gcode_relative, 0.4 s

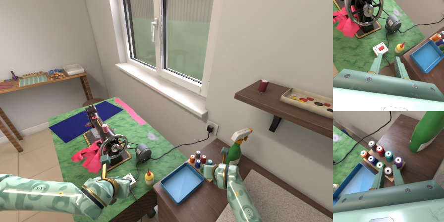R 588 -39 870, 64 18 -75, 26 -97 -1, 23. L 377 283 946, 66 14 -74, 21 -98 -1, 34. Base. Head 18 34. Camera 125 28 1476, 79 26 -56, 31 -95 0

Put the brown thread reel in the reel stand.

T1 G91 G1 X0.0 Y-0.2 Z-6.0 A0.0 B0.0 C0.0 S16.8
